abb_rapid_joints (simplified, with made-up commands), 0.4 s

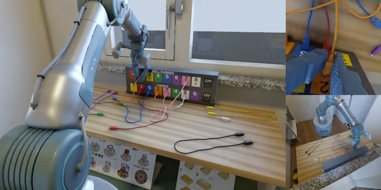R joints -28 46 67 7 53 7, 671 370 110, 15 20 -97, -30 94 14, 12. Torso joints 67. Base. Camera -60 -317 460, 68 61 -40, 66 -75 -3
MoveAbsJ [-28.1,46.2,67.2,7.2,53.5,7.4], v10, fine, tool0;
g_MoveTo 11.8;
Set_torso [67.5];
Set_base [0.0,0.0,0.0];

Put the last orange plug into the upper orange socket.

MoveAbsJ [-27.8,48.3,63.3,7.1,55.4,7.4], v40, fine, tool0;
g_MoveTo 0.0;
Set_base [-0.1,-0.1,0.0];
